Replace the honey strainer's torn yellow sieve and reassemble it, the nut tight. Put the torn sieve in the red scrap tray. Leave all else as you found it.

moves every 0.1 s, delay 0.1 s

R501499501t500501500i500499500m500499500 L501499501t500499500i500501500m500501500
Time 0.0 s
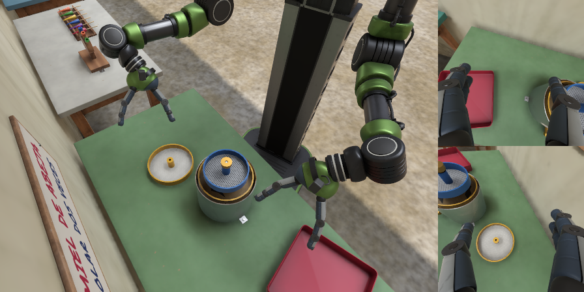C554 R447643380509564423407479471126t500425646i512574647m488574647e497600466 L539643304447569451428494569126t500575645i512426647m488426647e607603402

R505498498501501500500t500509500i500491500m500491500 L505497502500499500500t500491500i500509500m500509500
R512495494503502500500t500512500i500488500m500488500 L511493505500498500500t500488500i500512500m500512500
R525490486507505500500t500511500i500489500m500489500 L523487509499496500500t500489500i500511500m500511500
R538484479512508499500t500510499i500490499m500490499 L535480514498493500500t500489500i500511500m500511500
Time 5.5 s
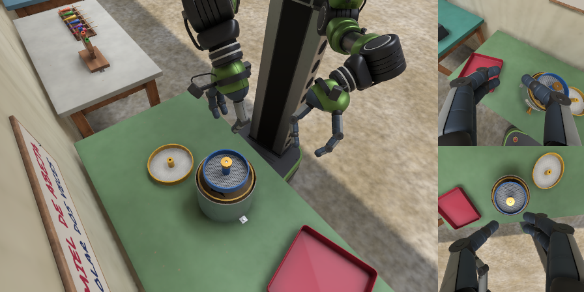C554 R506609348500600500444500583041t500470646i512528646m488528646e504583444 L552618336466564432411500545036t500527646i512474647m488474647e593604450

R498499504 L498499504
R499504503e500504499 L499504503e500505499
R500512501e500512499 L500512501e500513498
R501521500e500520499 L501521500e500521498
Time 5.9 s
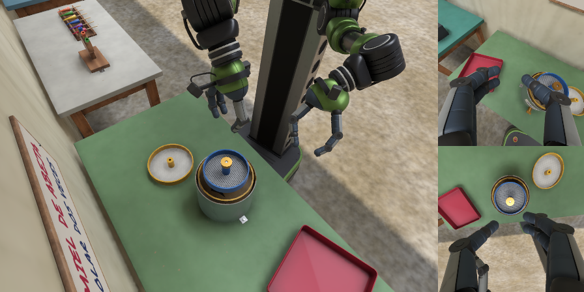C554 R505610349500600500444500583041t500470646i512528646m488528646e503584445 L551618337466564432411500545036t500527646i512474647m488474647e593605450

R501528500e500526500 L501528500e500526500
R500531501e500528501 L500531501e500527500
R500531502e500528501 L500531502e500527501
R500528503e500527500 L500528502e500527500
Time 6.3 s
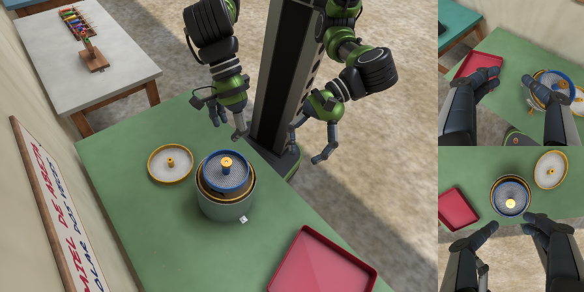C554 R506619348500600500444500583041t500470646i512528646m488528646e503593445 L552628336466565432411500545036t500527646i512474647m488474647e593613450

R500526502e500526500 L500525502e500527499
R500525502e500526499 L500525501e500527499
R500525501e500526499 L500525501e500527499
R500525501e500526499 L500525501e500527499
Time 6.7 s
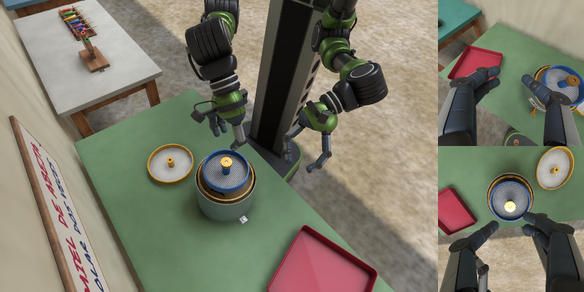C554 R506628349500600500444500583041t500470646i512528646m488528646e504602445 L551637336466564432411500545036t500527646i512474647m488474647e593622450

R500524501e500526499 L500524502e500527499
R500521502e499525498 L500520502e500527498
R500514502e499520498 L500514502e500522497
hold
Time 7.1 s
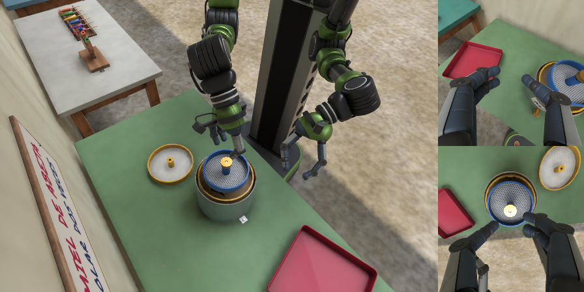C554 R506637349500600500444500583041t500470646i512528646m488528646e504610445 L551645336466564432411500545036t500527646i512474647m488474647e593631450

hold
hold
hold
R500508501
R501517500
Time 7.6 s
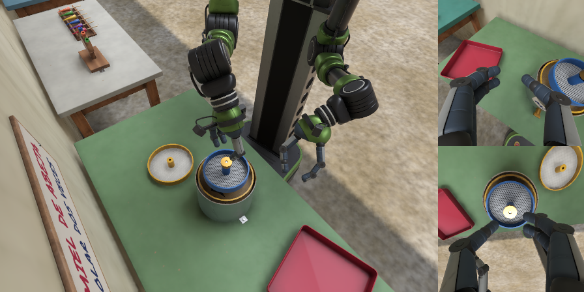C554 R506638349500600500444500583041t500470646i512528646m488528646e503611445 L552646336466564432411500545036t500527646i512474647m488474647e593632450

R501529500
R502536499
R501536500500499500500
R501529501
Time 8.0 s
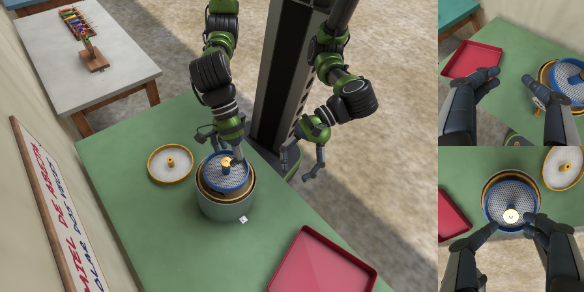C554 R506647348500600500444500583041t500470646i512528646m488528646e504613446 L551646336466564432411500545036t500527646i512474647m488474647e593632450

R500518501
hold
R500503502
hold
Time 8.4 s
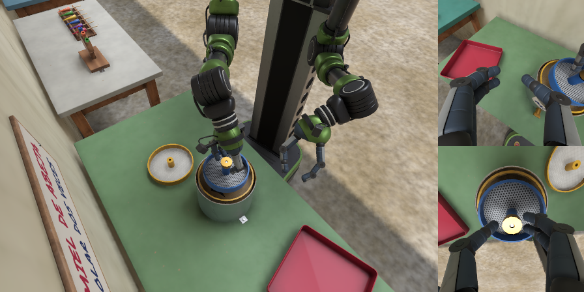C554 R506653348500600500444500583041t500470646i512528646m488528646e504614447 L551646336466564432411500545036t500527646i512474647m488474647e593632450

hold
hold
R499499501t500505500i500495500m500495500
R499499501500499499500
Rt500505500
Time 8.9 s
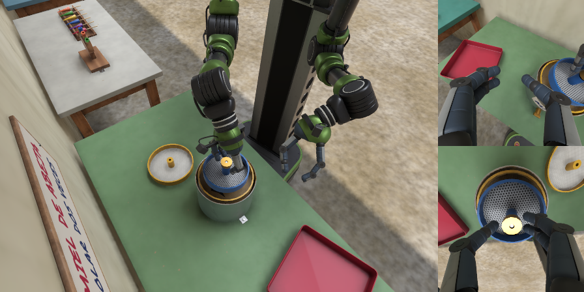C554 R506654348500600500444500583037t500473646i512526646m488526646e504614447 L551646337466564432411500545036t500527646i512474647m488474647e593632450

R499499501500498499500t500505500i500495500m500495500
R499499501499497500500t500505500i500496500m500496500
R500499501499494500500t500505500i500496500m500496500
R500499502500486500500t500500499i500495500m500499500
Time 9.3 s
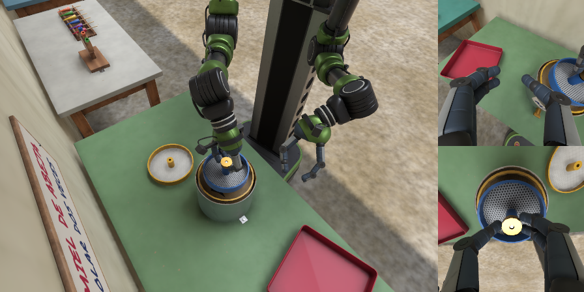C554 R506654348501600500441500581027t500477646i512521646m488522647e503613447 L551646336466564432411500545036t500527646i512474647m488474647e593632450

R500499502500477500500t500502499i500500501
R500499502500467500500t500514495i500491497m500490497
R501499501500461500500t500528488i500482493m500481493
R500499502500457500500t500535481i500474488m500474489
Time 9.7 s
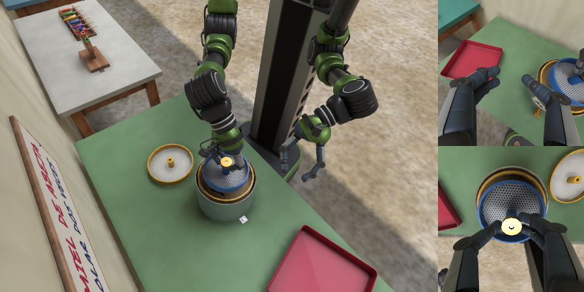C554 R506654348500600500422500562024t500478645i512519647m488520646e502610443 L551646336466564432411500545036t500527646i512474647m488474647e593632450

R500499502500457500500
R500498502499464499500t500532483m500474489
R499498502500472499500
R499498502500483499500
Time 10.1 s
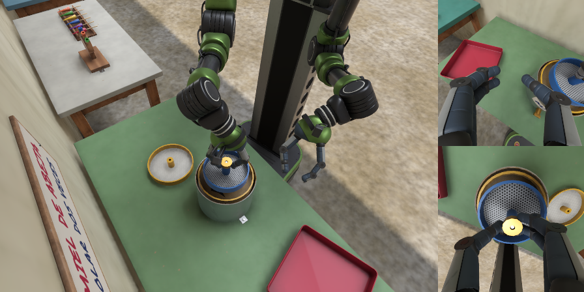C554 R507654348500600500402500521022t500480644i512519646m488520646e500604437 L552646336466564432411500545036t500527646i512474647m488474647e593632450

R499498502500492500500
hold
hold
R490498517t500525488i500481492m500480492
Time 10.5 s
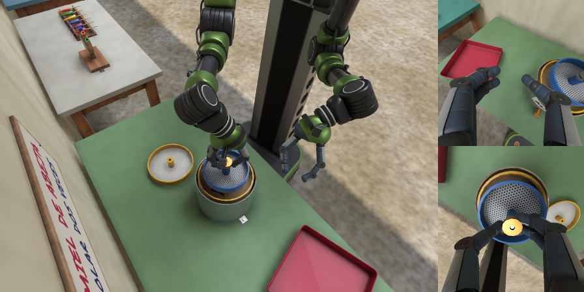C554 R507654348500600500401500510022t500480644i512518646m488520646e500602436 L552646336466564432411500545036t500527646i512474647m488474647e593632450

R485497530t500509497i500493498m500493498
R501497534t500500499i500501500m500501500
R521498527t500500499i500503500m500508502
R524498499t500497500i500506500m500511502
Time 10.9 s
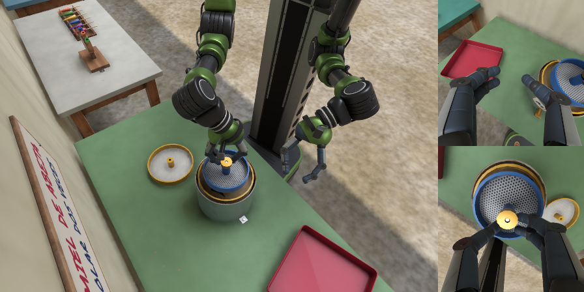C554 R506653355500600500401500510018t500481644i512517646m488515645e501610443 L552646336466564432411500545036t500527646i512474647m488474647e593632450

R513499471t500494501i500507501m500508501
R501500451
R498499444t500497501i500498500
R485500465i500492499
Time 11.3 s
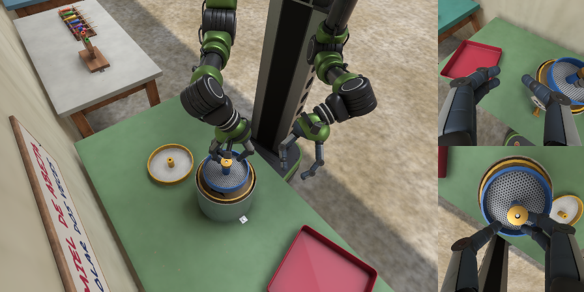C554 R509653347500600501401500511038t500475645i512530647m488531647e501598432 L551646337466564431411501545036t500527646i512474647m488474647e593632450

R470500492m500492499
R471499519m500494499
R485498535i500500499m500498500
R497498542t500499500i500501500
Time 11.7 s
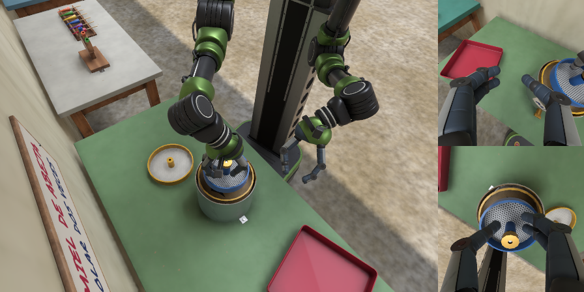C554 R502653343500600500401500510034t500474645i512525647m488525646e498598432 L552647336466565432411500545036t500527646i512474647m488474647e593632450

R502499543i500501500m500501500
R515500536t500508499
R531500523t500510499 L499499501
R531499496t500505499
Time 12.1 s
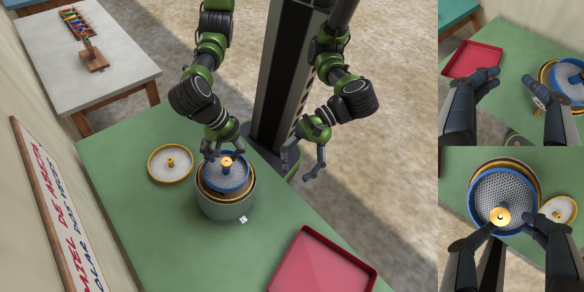C554 R505653355500600499401500511037t500472646i512526646m488526646e500610443 L552646337466564432411500545036t500527646i512474647m488474647e593632450

R515499472t500501500
R502499453t500499500
R498499446
R486499464i500490499
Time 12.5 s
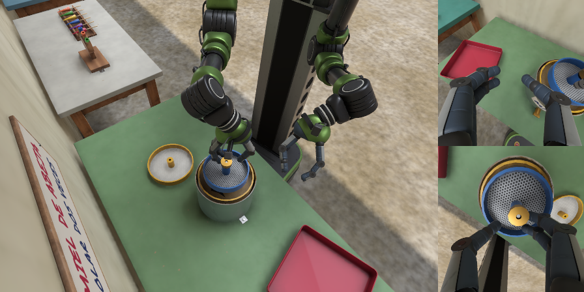C554 R509653347500600501401500511040t500474645i512532647m488531647e501598432 L551646337466564432411500545036t500527646i512474647m488474647e593632450

R470499490t500499500m500491499
R470499516i500498500m500493499
R484498533m500498500
R497498541i500501500
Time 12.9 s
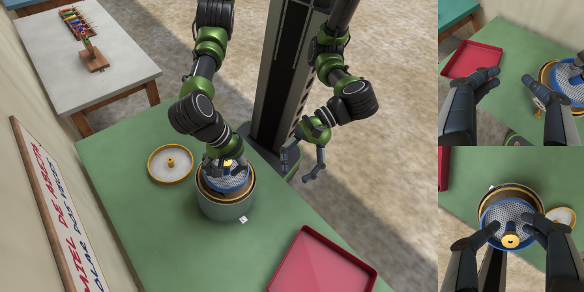C554 R502653343500600500401500511035t500473645i512525647m488525646e498598432 L552646336466565432411500545036t500527646i512474647m488474647e593632450

R501499542
R513500537t500508499
R530500525t500510499
R532499499
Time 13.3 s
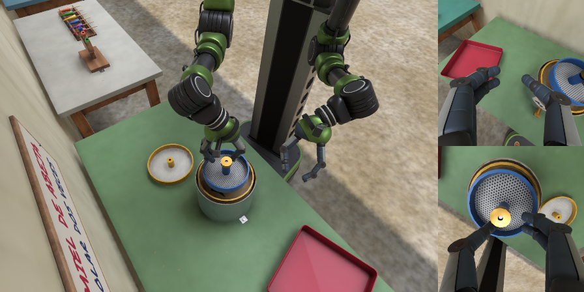C554 R504653355500600499401500511037t500472646i512526647m488525646e500610443 L552646337466564432411500545036t500527646i512474647m488474647e593632450

R517499474t500501500
R503499454t500499500
R498498446
R487499462i500490499
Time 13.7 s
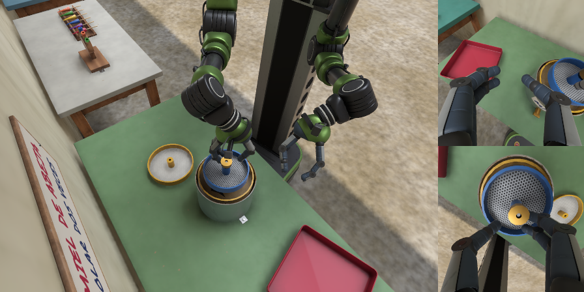C554 R510653348500600501401500511040t500474645i512533647m488530647e501599433 L551646337466564432411500545036t500527646i512474647m488474647e593632450

R471499487m500491499
R471499513i500498500m500492499
R486498530m500498500
R501498531i500501500
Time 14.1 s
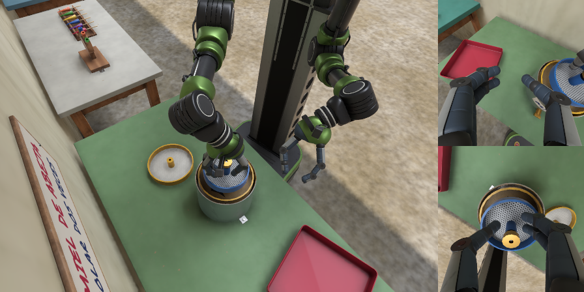C554 R503653342500600500401500511034t500474646i512525647m488525646e498598432 L552647336466565432411500545036t500527646i512474647m488474647e593632450

Rm500501500
R502500511
Rt500505499
Rt500506499
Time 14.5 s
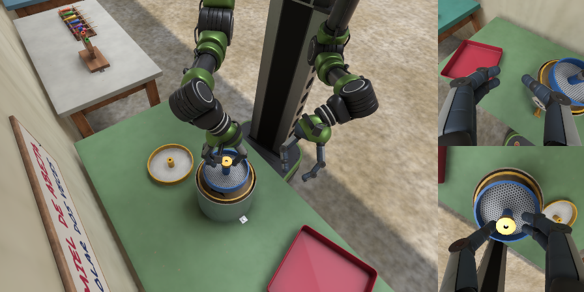C554 R504652349500600499401500511039t500469646i512526647m488526647e499603436 L552646337466564432411500545036t500527646i512474647m488474647e593632450

Rt500507499
R497500505
R493500517t500508498
R497500527t500509498
